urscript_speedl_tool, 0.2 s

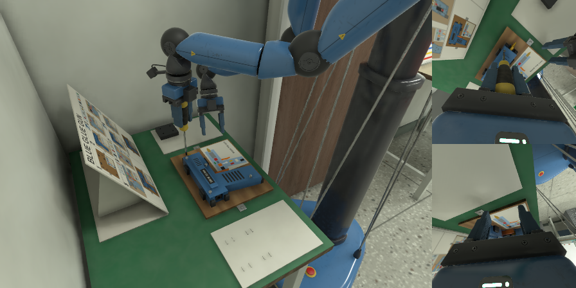R -17 605 842, 10 87 -49, 98 0 19, 60. L -102 452 687, -1 100 0, 60 1 80, 30. Base. Camera 1432, -1 62 78, 100 1 0

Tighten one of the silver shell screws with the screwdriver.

speedl(in_tool([0.000, 0.000, 0.000, 0.00, 0.00, 0.00]), a=5) # right
rq_move(92) # right
speedl(in_tool([0.001, 0.007, 0.030, -0.05, -0.02, -0.10]), a=5) # left
rq_move(255) # left
set_base([0.000, 0.000, 0.00])
